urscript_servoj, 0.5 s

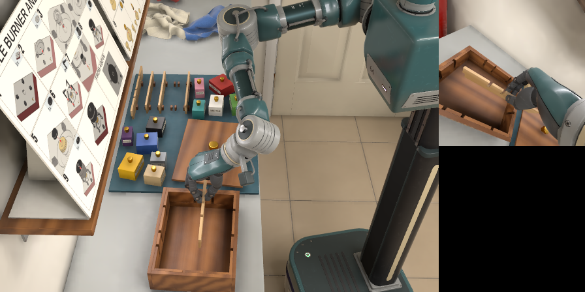R joints 82 5 -99 92 42 -92 106, 541 126 127, 6 -2 -100, 97 -25 6, 0, tips 15 39 124, 24 54 126, 5 55 125, -10 40 59, -19 37 58. Torso joints 744. Base. Camera 647 893 1043, -13 -70 -70, -98 19 0
servoj([1.4310, 0.0800, -1.7363, 1.6113, 0.7369, -1.5984, 1.8529])
rq_move(254)
set_thumb([0.015, 0.039, 0.124])
set_index([0.024, 0.054, 0.126])
set_middle([0.005, 0.055, 0.125])
set_ring([-0.010, 0.040, 0.059])
set_little([-0.019, 0.037, 0.058])
set_torso([0.744])
set_base([0.000, 0.000, 0.0000])

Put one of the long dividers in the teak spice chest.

servoj([1.3516, -0.0623, -1.6836, 1.4446, 0.6752, -1.6234, 1.8124])
rq_move(255)
set_thumb([0.018, 0.062, 0.114])
set_index([0.021, 0.041, 0.120])
set_middle([0.005, 0.043, 0.119])
set_little([-0.018, 0.037, 0.058])
set_base([0.000, 0.000, -0.0001])
